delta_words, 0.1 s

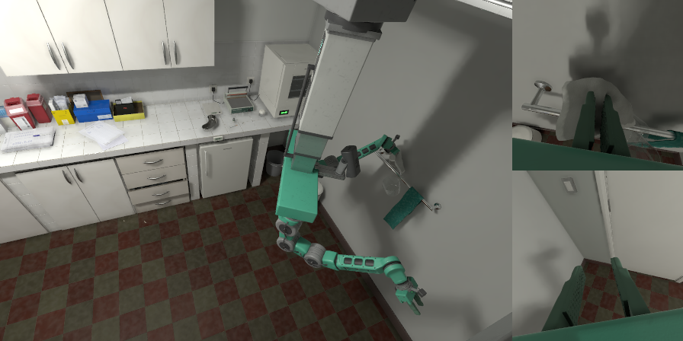R 881 1162 329, 62 56 -54, -65 0 -76, 39. L 1179 1123 1388, 78 55 30, 36 1 -93, 9. Base. Camera 1512, 9 72 69, 99 -12 0

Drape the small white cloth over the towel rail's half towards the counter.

R right 0 L down 39 tipaway 0 close 4 B500500500
